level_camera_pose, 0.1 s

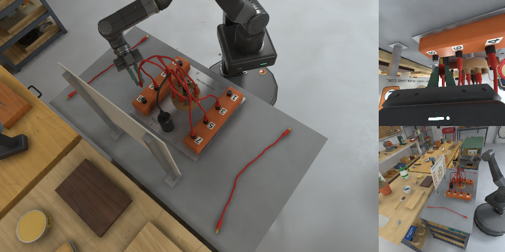R -290 854 611, 38 63 -67, 84 7 54, 14. Base. Camera 981, -9 90 42, 100 10 0
R427713403538563433584507554014 B500500500

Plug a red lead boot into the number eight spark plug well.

R428712392543554428585501552000
